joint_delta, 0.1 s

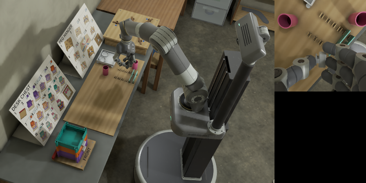R joints -9 31 -59 112 16 64 79, 442 -304 163, 1 0 -100, -96 -30 -1, 16, tips 0 -20 176, 30 13 177, 0 19 179, -30 14 177. Torso joints 710. Base. Camera 458 1107 1608, -6 -63 -77, -100 -3 9

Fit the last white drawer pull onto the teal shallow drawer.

R407485469522487506591485t500505498i500501500m500493498r500499500 B500500500
